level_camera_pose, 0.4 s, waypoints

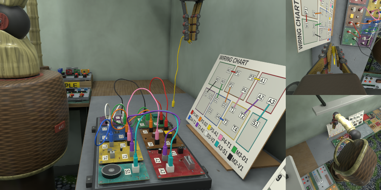R 168 8 861, 2 100 -2, -95 1 -32, 11. Base. Camera 1160, 0 26 97, 100 -1 0
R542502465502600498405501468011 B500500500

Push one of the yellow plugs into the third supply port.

R542502465502600498405501468008
